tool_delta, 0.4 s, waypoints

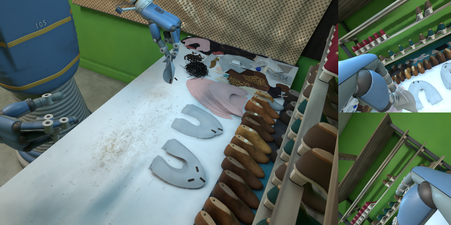R -261 572 531, 84 -2 55, 53 -20 -82, 90, tips 27 -8 198, 26 148 200, 11 70 120, -18 64 107. L 68 637 984, 26 95 -18, -88 31 35, 0, tips 26 -71 195, 29 -96 198, 11 -72 101, -19 -68 90. Camera 916, 8 72 69, 99 -11 0

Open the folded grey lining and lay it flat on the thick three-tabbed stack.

R487490528502498502477t500517500i500483500m500500500r500500501 L522500501500501503501t505476490i504525490m500501500r500500500
